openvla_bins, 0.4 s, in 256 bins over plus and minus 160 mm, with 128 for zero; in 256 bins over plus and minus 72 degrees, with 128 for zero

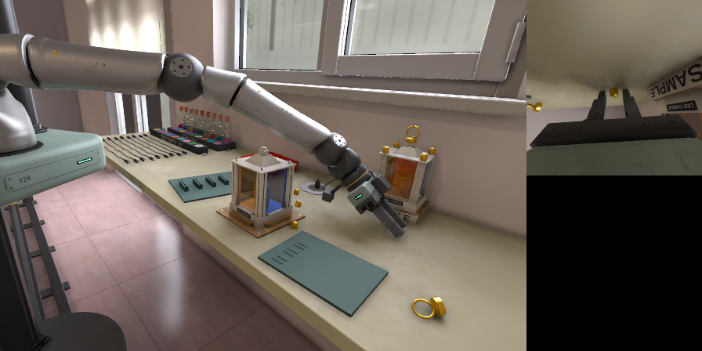R 293 111 613, 62 77 -16, 53 -26 81, 29. Base. Camera 1052, 5 -94 -33

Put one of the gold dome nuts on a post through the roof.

128 128 128 128 128 128 0 128 128 128
